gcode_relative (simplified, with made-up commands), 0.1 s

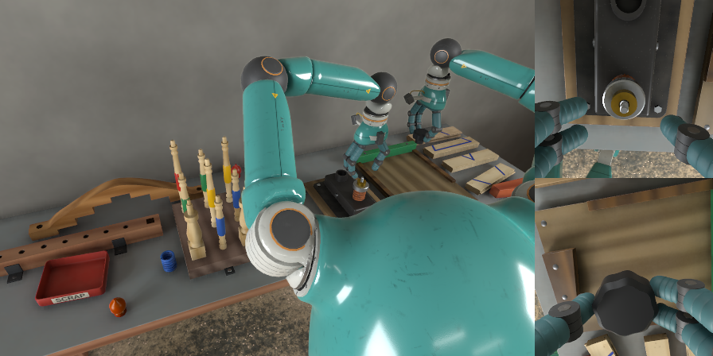R 551 -263 206, 0 0 -100, 99 12 0, 37, tips 0 -28 145, 12 27 146, -12 27 146. L 453 -60 167, 1 0 -100, 23 -97 1, 54, tips 0 36 146, 12 -35 147, -12 -35 147. Base. Camera -301 307 742, 79 -10 -61, -13 -99 0

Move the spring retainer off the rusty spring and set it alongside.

T1 G91 G1 X0.0 Y0.0 Z0.0 A0.0 B0.0 C0.0 S22.9
T2 G91 G1 X0.0 Y-0.1 Z-2.6 A0.0 B0.0 C0.0 S52.0
